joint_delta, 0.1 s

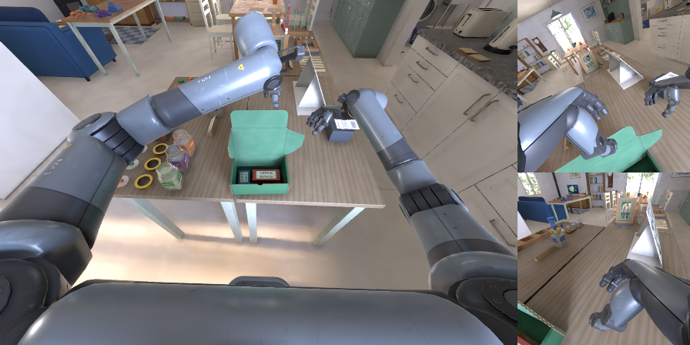R joints 42 38 -21 72 70 -65 23, 712 -212 1005, -15 56 -81, 99 8 -13, 52, tips 17 13 124, 27 81 125, 6 81 125, -16 81 121. L joints 72 35 -54 96 49 -81 73, 650 -40 1170, 0 -22 -98, -100 2 0, 46, tips 17 -16 123, 26 -78 125, 6 -78 125, -15 -79 121. Torso joints 737. Base. Head 2 54. Camera 123 1 1483, 59 2 -81, 3 -100 0

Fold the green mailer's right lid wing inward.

R502490493497495506501500t500500500i500500500m500500500r500500500 L491500494506487500514497t500497500i500501500m500501500r500502500 B500500500 E500500
